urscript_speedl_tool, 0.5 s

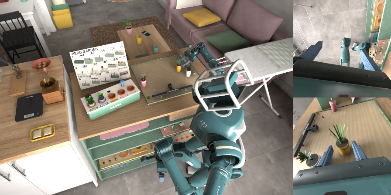R 279 1094 1363, -78 50 -39, -45 0 90, 54. L 56 996 413, 0 100 0, 3 0 100, 110. Base. Camera 1174, -1 75 67, 100 2 0

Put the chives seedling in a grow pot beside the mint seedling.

speedl(in_tool([0.000, 0.001, 0.043, 0.00, 0.00, 0.00]), a=5) # right
rq_move(129) # right
speedl(in_tool([0.000, 0.000, 0.000, 0.00, 0.00, 0.00]), a=5) # left
rq_move(0) # left
set_base([0.000, 0.000, 0.000])
